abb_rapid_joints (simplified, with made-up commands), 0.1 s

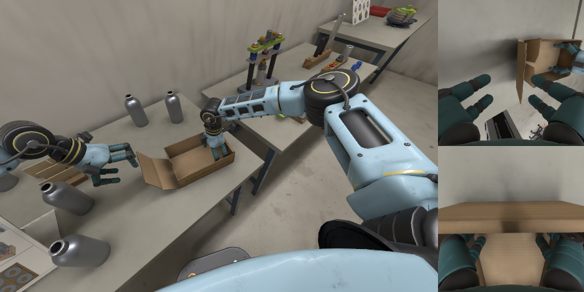R joints 92 24 -118 81 -83 64 42, 514 -116 16, 0 0 -100, -98 -22 0, 87, tips 19 -52 131, 19 52 131, -19 52 131, -19 -54 131. L joints 82 68 -88 116 -80 64 -33, 444 179 139, 10 -44 -89, 20 -87 46, 57, tips 19 36 119, 19 -37 119, -19 -37 119, -19 36 119. Torso joints 660. Base. Camera 122 -20 574, 59 -18 -79, -28 -96 0
T_ROB_R: MoveAbsJ [92.3,24.0,-117.8,80.6,-83.2,63.9,42.1], v10, fine, tool0;
T_ROB_R: g_MoveTo 87.2;
T_ROB_R: Set_thumb [19.0,-51.6,131.2];
T_ROB_R: Set_index [18.6,51.8,130.7];
T_ROB_R: Set_middle [-18.6,51.5,130.6];
T_ROB_R: Set_ring [-18.6,-53.6,131.2];
T_ROB_L: MoveAbsJ [82.4,68.5,-87.6,115.9,-80.1,63.7,-33.3], v10, fine, tool0;
T_ROB_L: g_MoveTo 57.5;
T_ROB_L: Set_thumb [18.6,36.5,118.9];
T_ROB_L: Set_index [18.6,-37.2,119.1];
T_ROB_L: Set_middle [-18.6,-37.0,119.0];
T_ROB_L: Set_ring [-18.6,36.4,118.9];
Set_torso [660.4];
Set_base [0.0,0.0,0.0];

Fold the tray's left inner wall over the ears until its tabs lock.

T_ROB_R: MoveAbsJ [91.2,23.7,-118.2,79.8,-83.5,62.9,41.9], v50, fine, tool0;
T_ROB_R: g_MoveTo 84.3;
T_ROB_R: Set_thumb [18.9,-50.4,131.5];
T_ROB_R: Set_index [18.6,50.7,131.7];
T_ROB_R: Set_middle [-18.6,53.3,131.0];
T_ROB_R: Set_ring [-18.6,-55.0,131.0];
T_ROB_L: MoveAbsJ [78.6,71.7,-89.4,114.6,-80.1,60.0,-39.4], v200, fine, tool0;
T_ROB_L: g_MoveTo 57.4;
T_ROB_L: Set_thumb [18.6,35.9,118.8];
T_ROB_L: Set_middle [-18.6,-37.4,119.1];
T_ROB_L: Set_ring [-18.6,36.2,119.1];
Set_torso [659.3];
